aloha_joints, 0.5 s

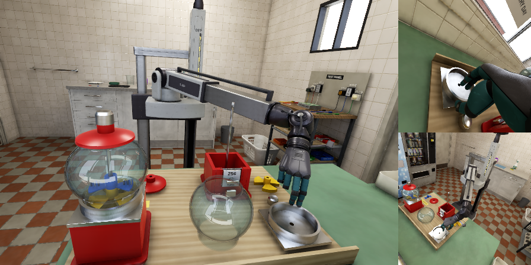R joints -32 84 296 -45 -69 78, 829 345 70, 13 -8 -99, 82 -55 15, 36, tips 15 22 122, 24 73 123, 6 73 123, -9 32 79, -18 32 70. Torso joints 654. Base. Camera 1234 -17 401, -93 17 -32, 16 98 6
[-0.559, 1.464, 0.296, -0.779, -1.196, 1.353, 0.39, 0.015, 0.022, 0.122, 0.024, 0.073, 0.123, 0.006, 0.073, 0.123, -0.009, 0.032, 0.079, -0.018, 0.032, 0.070, 0.654, 0.000, 0.000, 0.000]

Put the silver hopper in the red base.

[-0.559, 1.426, 0.299, -0.790, -1.170, 1.382, 0.25, 0.015, 0.029, 0.121, 0.024, 0.066, 0.123, 0.006, 0.066, 0.122, -0.009, 0.031, 0.077, -0.017, 0.032, 0.071, 0.654, 0.000, 0.000, 0.000]
